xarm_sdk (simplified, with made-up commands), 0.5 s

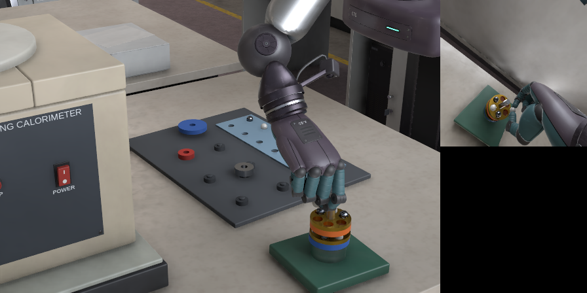R 519 370 106, 0 0 -100, -8 100 0, 3, tips 18 33 106, 18 57 108, 6 45 62, -10 42 56, -22 42 51. Base. Camera 1063 1104 631, -42 -80 -43, -88 47 -1
arm.set_servo_cartesian([519.3, 369.9, 105.5, -179.8, -0.1, -175.5])
arm.set_gripper_position(25)
arm.move_thumb(17.8, 33.5, 106.5)
arm.move_index(18.5, 57.3, 108.2)
arm.move_middle(6.3, 45.2, 62.5)
arm.move_ring(-9.9, 42.4, 55.8)
arm.move_little(-21.9, 42.3, 50.9)
base.move(0.0, 0.0, 0.0)

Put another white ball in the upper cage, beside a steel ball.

arm.set_servo_cartesian([519.0, 370.8, 99.4, -179.9, 0.0, -175.2])
arm.set_gripper_position(5)
arm.move_thumb(18.3, 38.4, 103.3)
arm.move_index(19.8, 50.4, 104.6)
arm.move_middle(6.3, 45.2, 62.4)
arm.move_ring(-10.1, 42.6, 55.7)
arm.move_little(-21.5, 42.3, 50.7)
base.move(-0.1, -0.2, 0.0)
